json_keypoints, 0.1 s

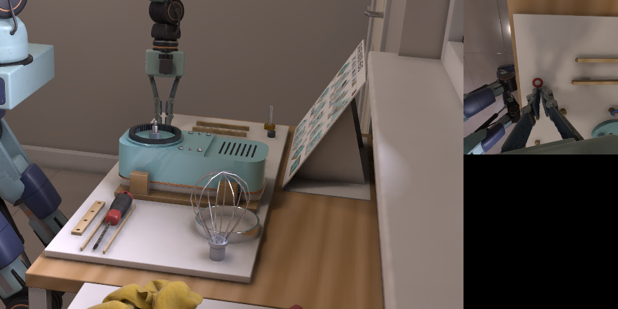R 346 264 758, 4 -17 -98, 97 23 -1, 7. Base. Camera 686 -1514 1366, -8 93 -35, 99 11 6
{"arm": {"points": [342.0, 284.6, 875.7, 333.1, 260.7, 757.6, 359.4, 267.0, 757.5]}, "base": [0.0, 0.0, 0.000]}

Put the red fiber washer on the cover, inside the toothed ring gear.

{"arm": {"points": [337.0, 301.1, 872.7, 327.1, 277.2, 754.7, 354.9, 283.9, 754.4]}, "base": [0.0, 0.1, 0.000]}
